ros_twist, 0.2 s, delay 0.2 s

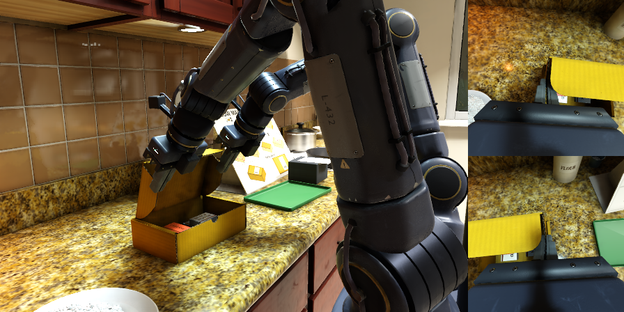R 498 -73 152, 61 -8 -79, -13 -99 0, 2. L 519 127 152, 61 -5 -79, -7 -100 0, 2. Base. Camera 5 635 341, 54 -82 -19, -84 -54 -2

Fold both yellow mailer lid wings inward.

right_twist: {linear: {x: -0.032, y: 0.006, z: -0.039}, angular: {x: -0.04, y: -0.47, z: 0.00}}
right_gripper: {position: 0.000}
left_twist: {linear: {x: -0.033, y: 0.003, z: -0.037}, angular: {x: -0.06, y: -0.44, z: 0.03}}
left_gripper: {position: 0.000}
cmd_vel: {linear: {x: 0.000, y: 0.000}, angular: {z: 0.00}}
